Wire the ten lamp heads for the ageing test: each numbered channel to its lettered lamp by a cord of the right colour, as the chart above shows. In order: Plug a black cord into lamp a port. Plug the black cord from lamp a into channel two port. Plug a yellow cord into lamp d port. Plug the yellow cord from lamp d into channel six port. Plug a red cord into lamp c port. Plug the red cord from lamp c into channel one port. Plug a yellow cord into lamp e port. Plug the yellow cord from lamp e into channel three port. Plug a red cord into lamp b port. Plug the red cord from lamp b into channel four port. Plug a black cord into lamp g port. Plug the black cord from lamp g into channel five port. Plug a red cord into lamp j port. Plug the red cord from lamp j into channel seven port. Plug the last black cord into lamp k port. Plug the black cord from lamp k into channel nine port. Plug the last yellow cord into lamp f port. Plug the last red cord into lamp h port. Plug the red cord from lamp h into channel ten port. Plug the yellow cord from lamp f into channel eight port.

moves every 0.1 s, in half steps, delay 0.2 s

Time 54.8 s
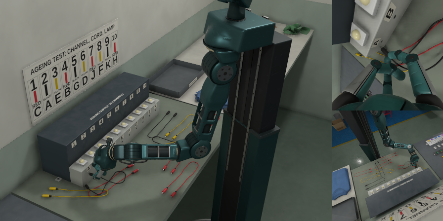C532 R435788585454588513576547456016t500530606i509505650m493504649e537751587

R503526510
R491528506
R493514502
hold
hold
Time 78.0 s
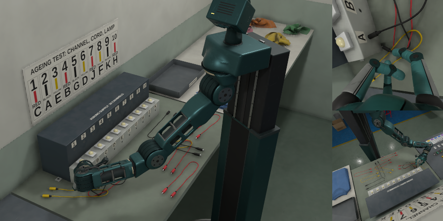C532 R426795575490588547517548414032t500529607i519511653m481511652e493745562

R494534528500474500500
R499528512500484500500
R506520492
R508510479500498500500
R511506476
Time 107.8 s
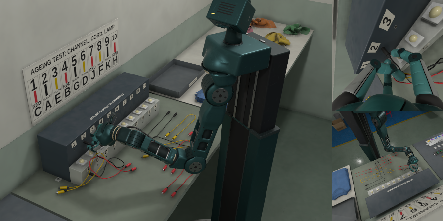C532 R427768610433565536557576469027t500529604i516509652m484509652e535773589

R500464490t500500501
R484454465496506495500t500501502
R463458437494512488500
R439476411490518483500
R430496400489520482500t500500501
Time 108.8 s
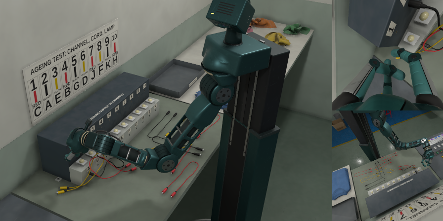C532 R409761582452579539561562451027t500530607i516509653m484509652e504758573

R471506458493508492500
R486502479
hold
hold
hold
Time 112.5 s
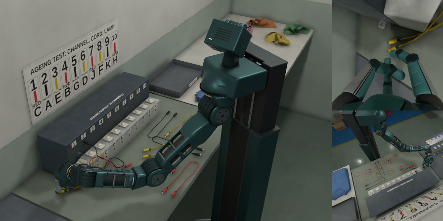C532 R401793571460584537561555442018t500529607i510505653m490506654e494769565

hold
Rt500500498
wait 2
R497504508496510495500
R492510517492522491500
R487514528488534489500t500500501
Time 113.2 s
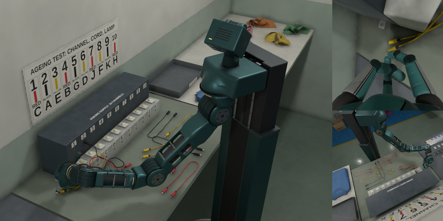C532 R401793571460584538561555442015t500529605i508505653m492505653e493768565

R486518532484538488500
R490518527487532490500t500500502
R494522518490522493500t500500501
R498526509495512496500
R502528501t500500498
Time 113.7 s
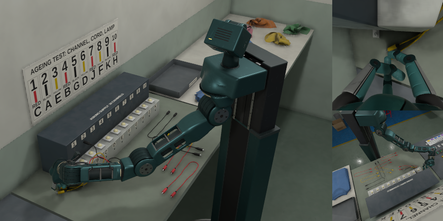C532 R399798577478590537546543422015t500529607i508505653m492505653e481753565

R507524488
R514518478
R523514472498498499500i503502502
R534504471500496500500i501500500
R550504470500492500500t500500501
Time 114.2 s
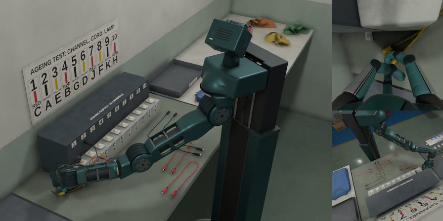C532 R400802576480591536544541420015t500530605i507504652m492504653e481751564

R560504470501490498500
R564504471501490498500t500500502
R564504471501490498500t500500501i499500500
R564502471500490497500
R563502473500492497500t500500498
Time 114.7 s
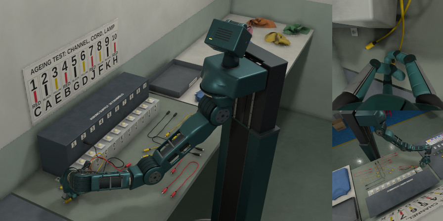C532 R413803568477591535549541423015t500530606i508504652m493504652e495769563

R552498481500492500500
R537490491500494500500t500499498m499500500
R512474501504496501500
R491456508508498503500
R484450508509500504500t500500501m501500500
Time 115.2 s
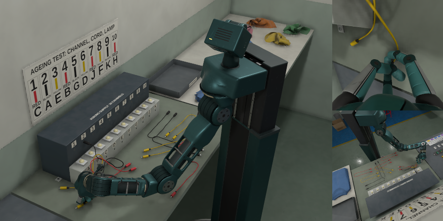C532 R425802563475591533554541426015t500529604i507504652m492504653e503776563

R486452505510500507500t500501502
R493472502
R497488500
Rt500500501
Rt500499498
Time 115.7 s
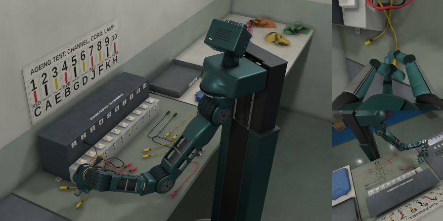C532 R423791564471588538553548430015t500529606i507504652m492505653e501774561

hold
R499500502
R485502514498504499500
R464504528497510498500
R439506547495516496500t500500501
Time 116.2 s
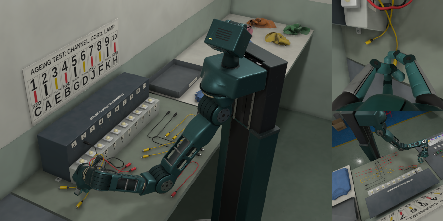C532 R422791565472588538552548429015t500529604i507504652m492505653e500773561

R425508559494520495500t500501502
R422508564492520497500
R428508559492518497500
R448516549494512498500t500500501
R468526539497506500500t500499498
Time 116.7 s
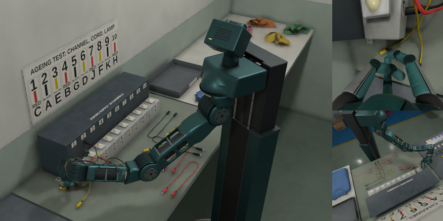C532 R405794579482591538542542419015t500530606i507504652m492505653e484758566

R488536523
R496534509
R502530497
R505524486
R511516476t500501501
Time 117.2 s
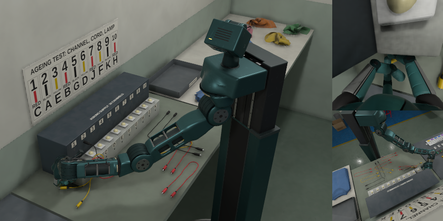C532 R401800585483591537539541418014t500529604i507504652m492505653e481754569

R517512468t500501502
R521510463m496502502
R522512461500496497500m493504503
R527506465500486500500m493504503
R535504467500476500500t500500499m496502502
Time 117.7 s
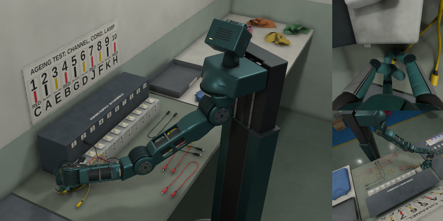C532 R404802578482591537539541418014t500530606i508505653m494503652e482755566

R541504469501472498500t500499498m498501502
R540504470501470498500
R528500479500474497500m500500501
R516492489501480498500
R501474496504488501500t500500501
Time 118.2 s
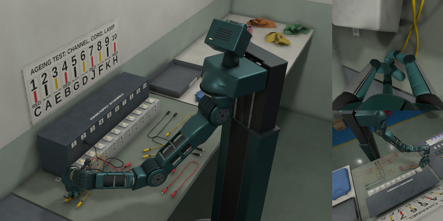C532 R412802570474591532555541428014t500529604i507504652m493504653e494769565

R491458498506496505500t500501502m501499499
R488450496507500508500
R491454496508500506500
R495470496506500505500t500500501
Rt500500498
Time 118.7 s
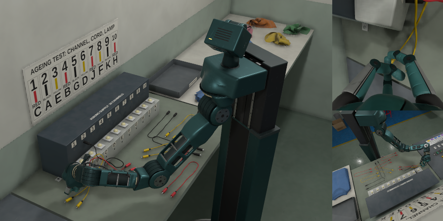C532 R411794569469589534559546434015t500529606i507504652m492504653e496771565

Rt500499498
hold
R500500500i508505500m492505500
hold
Rt500501501m493504500
hold
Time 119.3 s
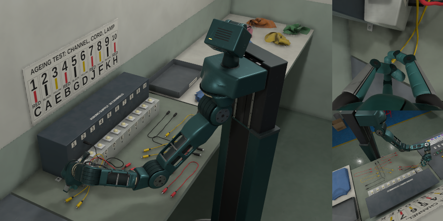C532 R410791569468588536558548434016t500529604i508505652m491505653e495770564

Rt500501502
hold
hold
hold
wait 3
R500484500
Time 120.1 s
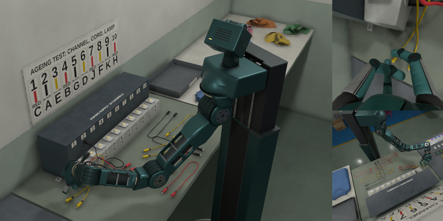C532 R410791569468588536558548434027t500530606i516509653m484509653e495770564

R500470500
R498462499
R500468500
R500478500
hold
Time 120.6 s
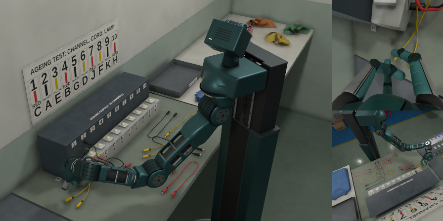C532 R410786569468588536558548434028t500530606i516509653m484509653e494769563

hold
hold
R500500500
R500492500e500492500
R500478500e500478500
R500462500e500464500
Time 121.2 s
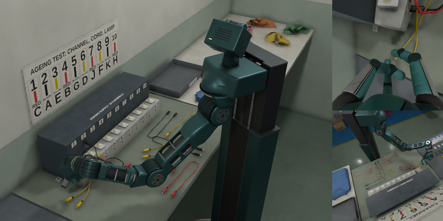C532 R410784569468588536558548434027t500530606i516509653m484509653e494768563

R500452500e498456499
R500448500e498454499
R500450500e498454499
R500454500e500456500
R500458500e500458500
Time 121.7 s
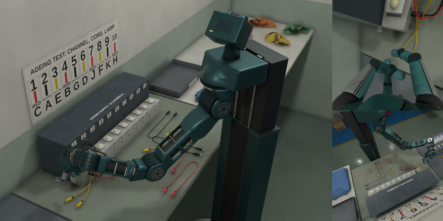C532 R410774569468588536558548434027t500530607i516509653m484509653e493759563

R500460500e500460500
R502462501e500460500
R500458500e500458500
R500458500e500458500
R500458500e500458500
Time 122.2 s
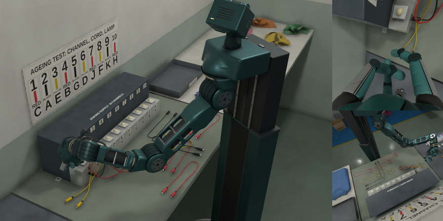C532 R410763569468588536558548434028t500530606i516509653m484509653e493748563

R500468500e503462502
R500482500e503472502
hold
hold
hold
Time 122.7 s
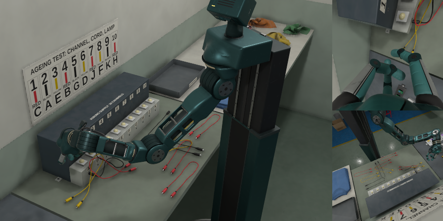C532 R410754569468588536558548434028t500530606i516509653m484509653e493738563

hold
hold
B495500500
B483500500
B466500500
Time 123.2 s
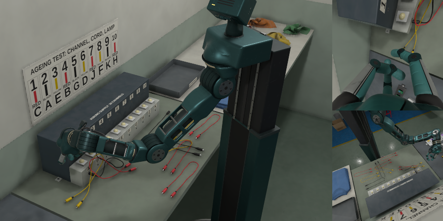C532 R410754569468588536558548434027t500530606i516509653m484509653e494738563

B453500500
B446500500
B447500500
B456500500
B470500500
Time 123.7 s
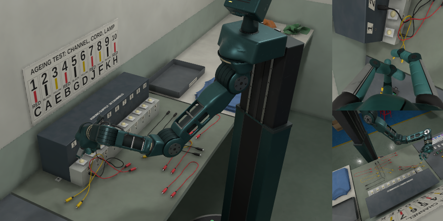C532 R428754580468588536558548434027t500530607i516509653m484509653e508738572

hold
hold
hold
hold
hold
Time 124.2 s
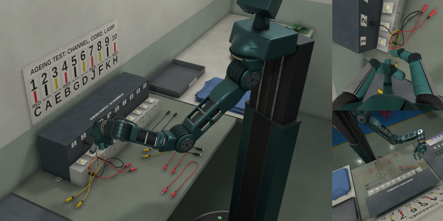C532 R436754585468588536558548434028t500530606i516509653m484509653e520738579

hold
hold
hold
R498502499502500501500
R500506497503494510500
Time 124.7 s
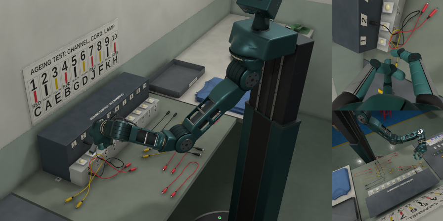C532 R436754585468588536558548434028t500530606i516509653m484509653e519738579

R502514491506486522500
R502528487513474535500
R500538480522462544500
R498548476526452545500
R495552474529444542500
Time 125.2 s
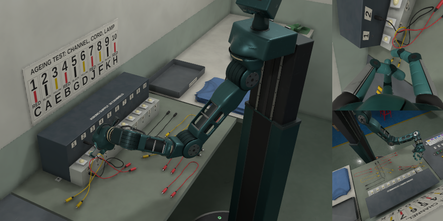C532 R435759582444575536556566449027t500530607i516509653m484509653e532750582

R492556474529436532500
R490558473528434523500
R488560473522432514500
R486558475519434504500
R489546482514450498500
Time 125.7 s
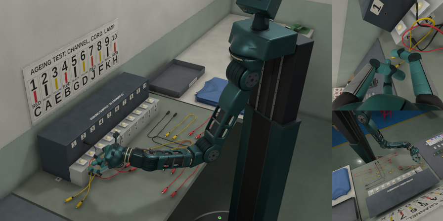C532 R433770575416551515551586492028t500530606i516509653m484509653e548761592

R492530487508466493500
R494522491505476494500
R493518492505478494500
R492516491504478495500
R490514490506476492500
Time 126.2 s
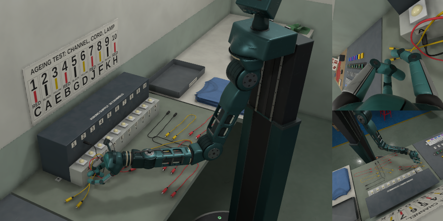C532 R430780570416554490551584519028t500530606i516509653m484509653e551763598

R487524488508470483500
R485536484510464473500
R482540481512460464500
R480538480513458457500
R480534483512462454500
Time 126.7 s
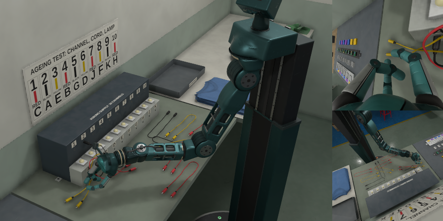C532 R428787566430566473555574538028t500530607i516509653m484509653e545760600

R485524486510472460500
R492514491508484473500
R498504496504492485500
R501500498
hold
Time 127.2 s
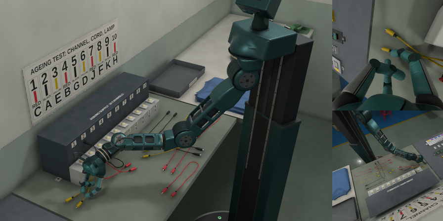C532 R425794563462586466563551558028t500530607i516509653m484509653e524749600

hold
R492512494501500498500
R487524488
R483532482
R485534484
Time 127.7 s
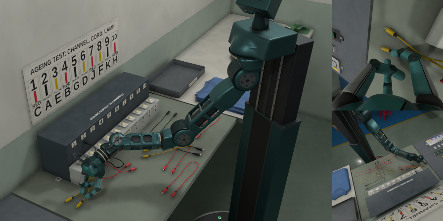C532 R424796562464587466564549559028t500530606i516509653m484509653e522747600

R490530490
R496524495
R498514499
R500510500
hold
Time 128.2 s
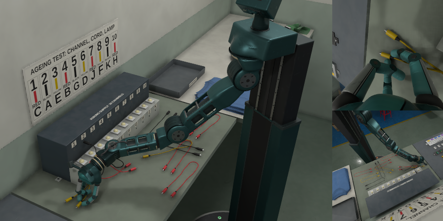C532 R422802559464587466564550559027t500530606i515509652m485509652e516741598

Ri501501501
Ri491495500m509495499
Ri484491491m516491491
R501510498i486492491
Ri492496494m510495493
Ri493497496m509495495
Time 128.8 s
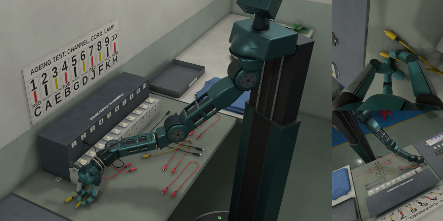C532 R421802559464587467564549559020t500530607i511506652m489506652e515740598

Ri493497496
Rt500499498i493497496
Ri493498497
Ri493498497m508495495
Ri493498497
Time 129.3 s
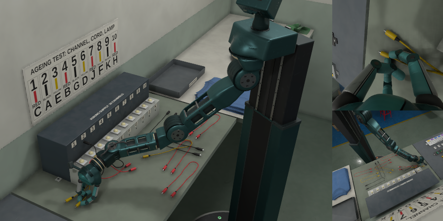C532 R421803559464587466564549559019t500529605i511506650m490506650e515740598

hold
hold
R503500500
R503498500
hold
hold
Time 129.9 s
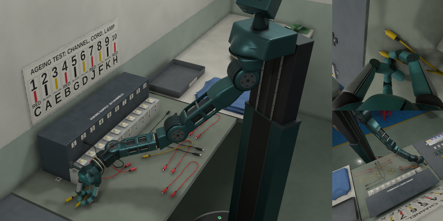C532 R422803559464587466564549559019t500529605i511506650m490506650e516740598

hold
hold
Rt500500499i484491489m516491489
hold
Rt500500501
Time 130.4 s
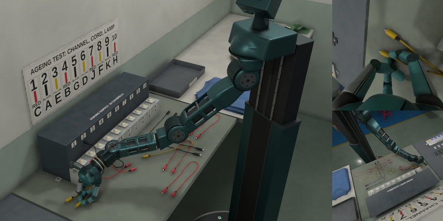C532 R422803559464587466564549559018t500529605i511506650m491505649e516741598

hold
hold
Rt500501502i488493492
hold
Rm513492490
Rt500499498
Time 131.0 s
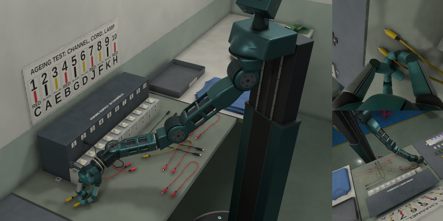C532 R422803559464587466564549559014t500529606i508504648m493504648e516741598

hold
hold
R500482500500500503500
R502464504498502506500
R509456512496506515500
R519456522495510526500
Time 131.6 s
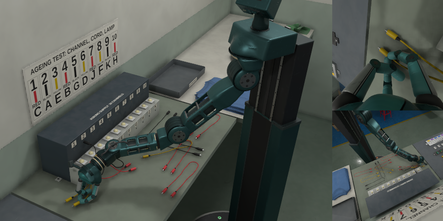C532 R421800559463587467563550559014t500529605i508505648m493504648e517742598

R529458532495516536500
R539456545493524542500
R549452562491536546500
R556450572491544546500
R545462557495536534500
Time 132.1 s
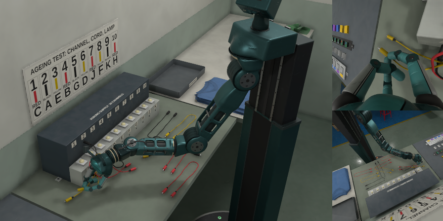C532 R427788567436571470555569548014t500528605i508504648m493504648e536756601

R526480535498522516500
R512488521500514507500
R510490517500512507500
R512490517498512506500
R512488517499512504500
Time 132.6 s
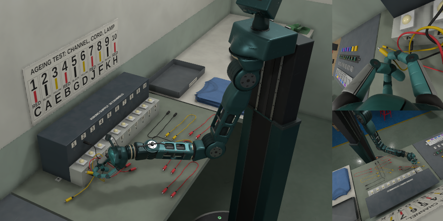C532 R435781578418555485549581533014t500529605i508504648m493504648e555764603

R512488517499510504500
R512490517499510504500
R511488516500512507500
R510484513498512509500
R512488517498512506500
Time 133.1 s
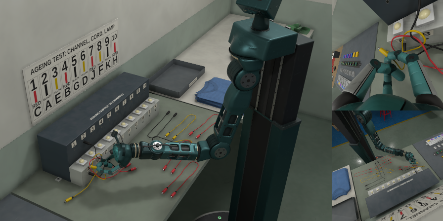C532 R438778583414551493548584527014t500528605i508504648m493504648e560766604

R516488525498514503500
R522490531500520500500e520504503
R525490536500524497500
R529494542499528494500
R531486546499530494500
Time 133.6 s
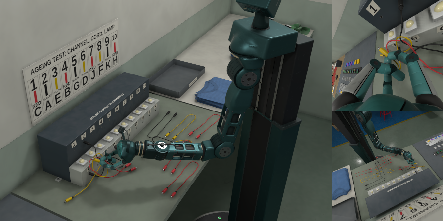C532 R441775589412547502547586520014t500529605i508504648m493504648e565765604

R533498553499534492500
R540508573497546480500
R550522593497556465500
R552530600495556454500
R547534593494548448500
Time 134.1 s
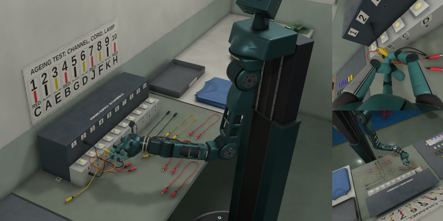C532 R451775605423557529560580501013t500528605i508504648m493504648e569767604

R535538584491538448500
R522540567493528457500
R505540544495516474500
R496534522497506488500
R494520508
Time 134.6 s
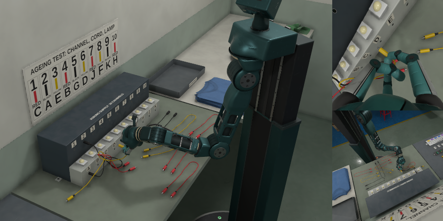C532 R461785626465582545582550472014t500529605i508504648m494504648e560766604

R498508503
hold
hold
hold
hold
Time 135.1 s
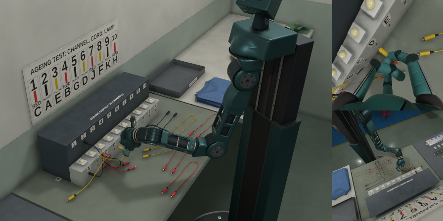C532 R461789628468584544583548471013t500528605i508504648m494504648e558765604

hold
hold
hold
hold
hold
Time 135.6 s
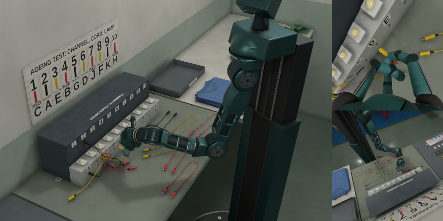C532 R461789628468584544583548471014t500529605i508504648m494504648e558765604

hold
hold
hold
hold
hold
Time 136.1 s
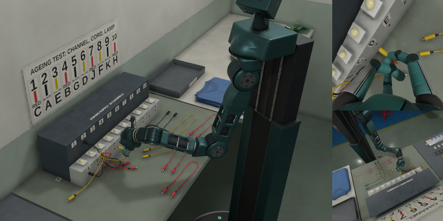C532 R461789628468584544583548471013t500528605i508504648m494504648e558765604

R492502504496504492500
R485506506492506484500
R482516507492504484500
R486524505496502489500
R490518507498502496500
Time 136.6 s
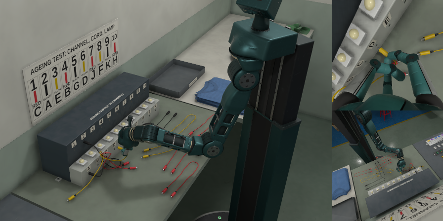C532 R459790629474587542585541467014t500529605i508504648m494504648e553764604

R490506507
R491500506
R489500504
hold
hold
